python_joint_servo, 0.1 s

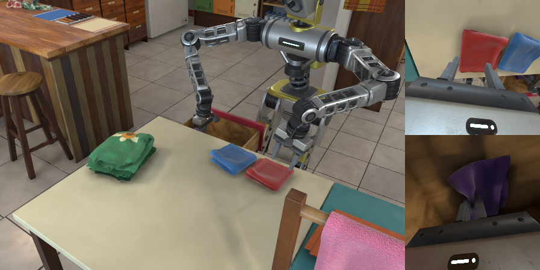R joints 75 52 -120 104 -117 51 -33, 373 -257 720, 6 0 -100, 99 13 6, 12. L joints 92 45 -100 79 -80 74 31, 536 241 931, 6 -18 -98, -3 -98 17, 58. Torso joints 414. Base. Camera 1413 631 1659, -63 -54 -56, -65 76 1
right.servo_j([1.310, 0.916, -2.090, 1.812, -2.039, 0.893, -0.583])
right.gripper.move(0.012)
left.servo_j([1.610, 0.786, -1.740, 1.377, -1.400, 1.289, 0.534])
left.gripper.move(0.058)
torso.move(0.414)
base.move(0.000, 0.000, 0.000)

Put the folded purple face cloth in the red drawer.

right.servo_j([1.308, 0.899, -2.089, 1.786, -1.993, 0.905, -0.612])
right.gripper.move(0.007)
